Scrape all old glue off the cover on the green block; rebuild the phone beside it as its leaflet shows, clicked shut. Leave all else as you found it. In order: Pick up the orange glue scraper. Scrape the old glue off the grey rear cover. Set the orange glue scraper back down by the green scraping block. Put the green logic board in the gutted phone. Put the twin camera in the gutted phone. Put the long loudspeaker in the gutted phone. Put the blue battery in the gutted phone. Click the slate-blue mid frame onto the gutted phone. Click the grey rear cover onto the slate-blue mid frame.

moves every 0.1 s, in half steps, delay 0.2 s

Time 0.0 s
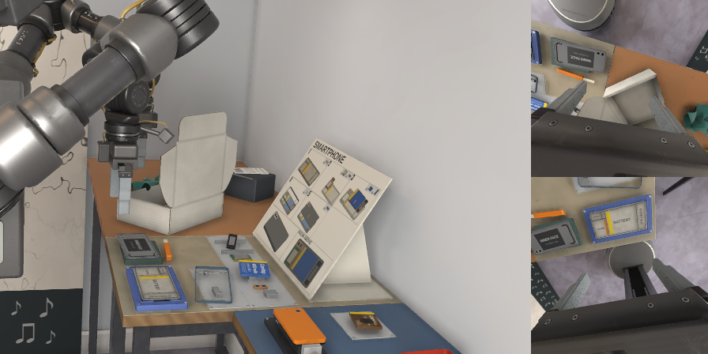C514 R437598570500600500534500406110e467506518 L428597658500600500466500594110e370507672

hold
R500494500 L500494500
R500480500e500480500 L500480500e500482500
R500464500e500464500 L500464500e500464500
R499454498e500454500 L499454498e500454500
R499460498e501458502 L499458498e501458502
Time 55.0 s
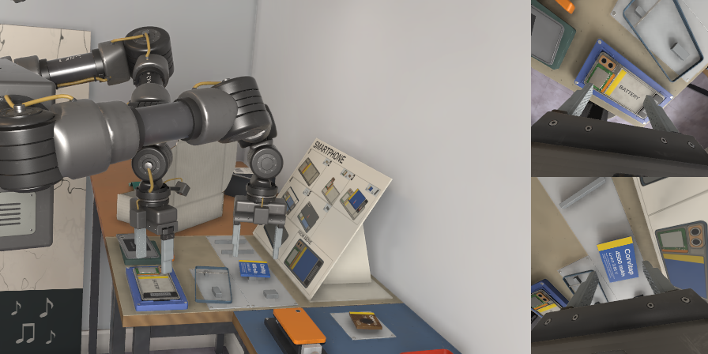C514 R506631604499600500600501509078e491544548 L455630576506600503565499424089e438528627

L450500628511424496500e451488581
L449500630511424496500e447492576
L450498628511426498500
L449500622511430498500
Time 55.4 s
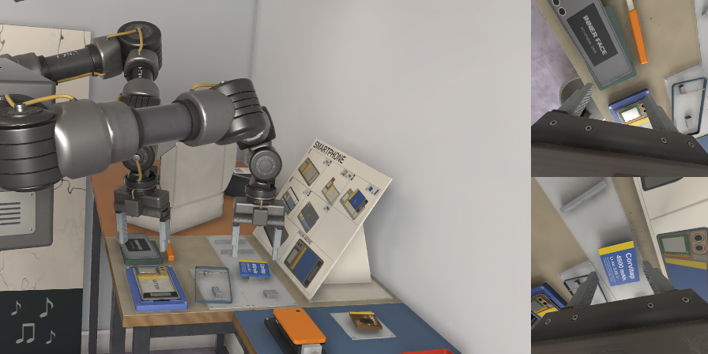C514 R506633606499600500600501509078e490544549 L444630605506599514596498474089e429527644

L457508603510440500500
L467514580509452502500
L479516547506470502500
L491514521
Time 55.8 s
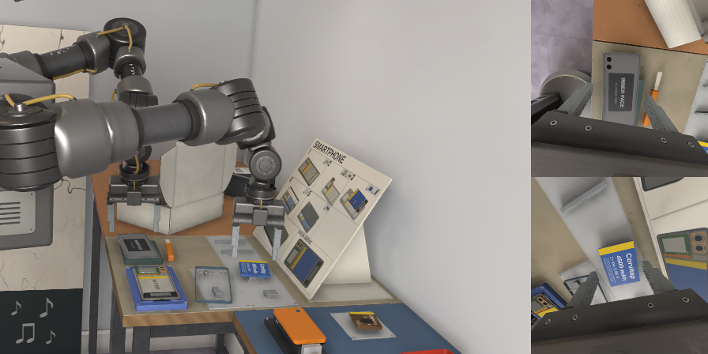C514 R506633606500600500600500509078e490544549 L434631630499598522597496522089e417527659

L498508506502498501500
hold
L501500498500500500500
hold
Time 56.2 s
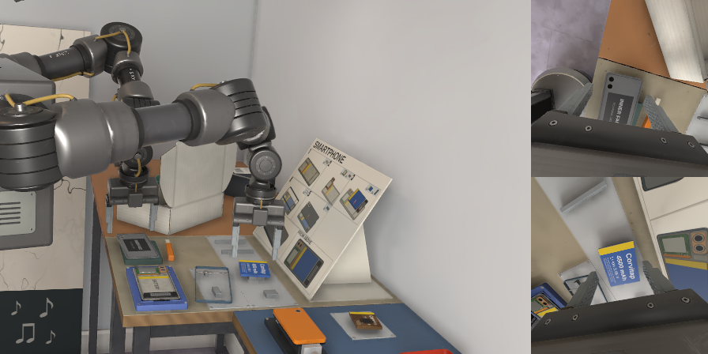C514 R506633606499600500600500509078e490544549 L431634637494597524594497535089e414529663

hold
R501506498
R501514498498500499500
R502524497
R502526497
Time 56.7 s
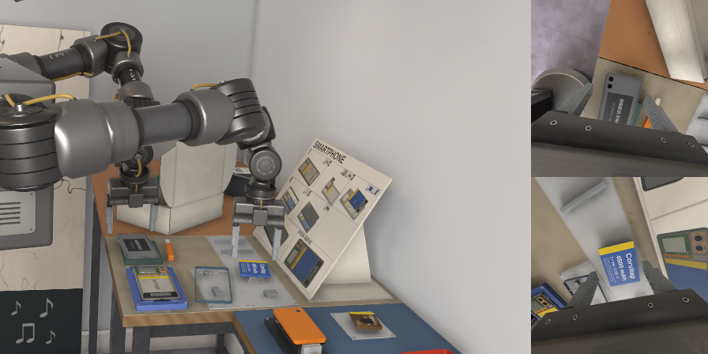C514 R506633606500600500600500509078e490544549 L431634637494597524593497535089e414529663

R502524497
R501516498
R500508500501498498500
hold
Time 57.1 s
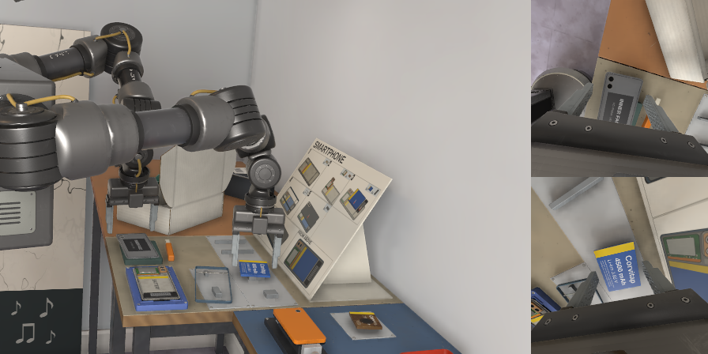C514 R506637605500600499600500509078e490548549 L431634637494597524594497535089e414529663

hold
hold
R500500500500500500483
hold
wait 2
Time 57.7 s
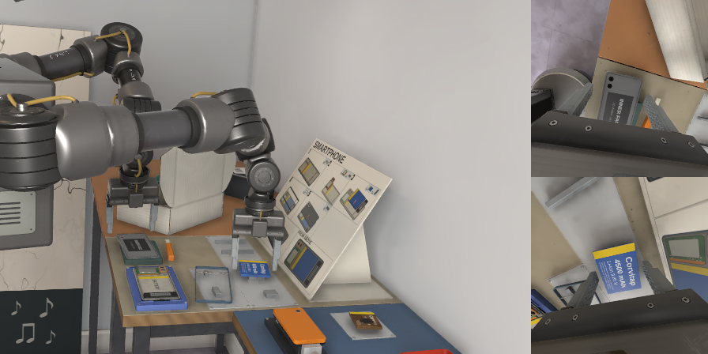C514 R507639605501600500600499510078e490548549 L431634637494597524594497535089e414529663

hold
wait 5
R498494499
R498486499
R500474500
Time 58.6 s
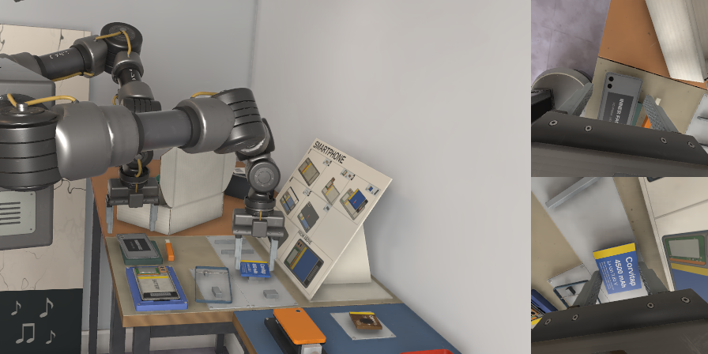C514 R507639605501600500600499510064e490548549 L431634637494597524594497535089e414529663

R498468499
R487466490e507468488
R469470479500498500500e518464473
R443480459500492500500e531468456 L498500499
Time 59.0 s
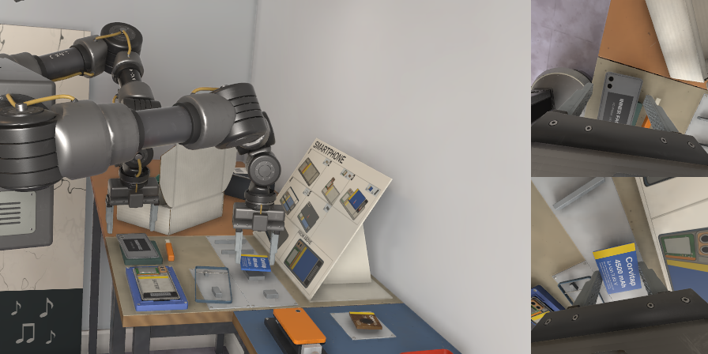C514 R506635605501600500600499510064e490546549 L431634637494597524594497535089e414529663

R420490444499490502500e536480449
R405496433499488502500e534486448
R397498427499488502500e527492458
R393500426500486503500e521494466
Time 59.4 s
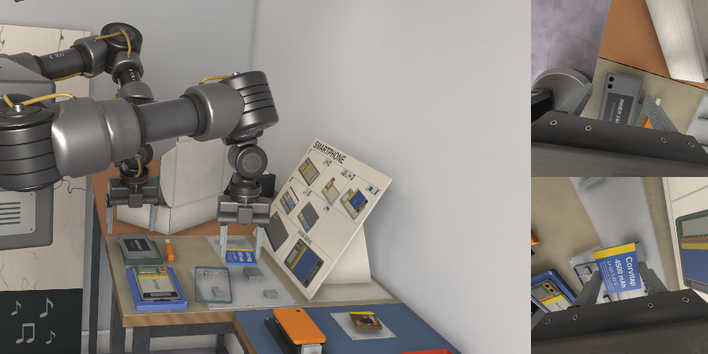C514 R496631598501600500599499514064e496539541 L431634637494597524594497535089e414529663

R391498425500486503500e507476480
R395502427499488502500e495470496
R401504429499488502500
R421512445499490502500
